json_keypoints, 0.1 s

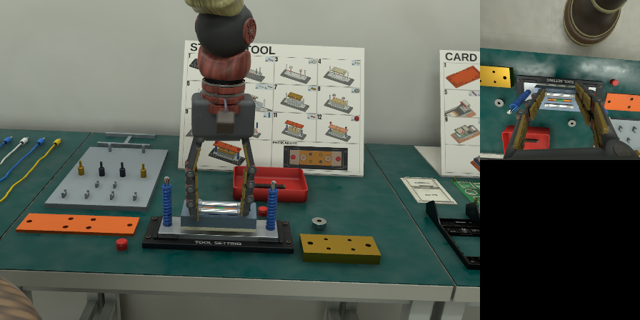R 559 -148 879, 0 0 -100, -34 94 0, 69. Camera -103 -321 1246, 90 20 -39, 23 -97 4
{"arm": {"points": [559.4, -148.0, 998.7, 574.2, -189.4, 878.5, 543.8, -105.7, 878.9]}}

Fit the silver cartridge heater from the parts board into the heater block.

{"arm": {"points": [558.8, -147.3, 994.7, 573.4, -187.0, 874.6, 544.3, -107.1, 874.8]}}
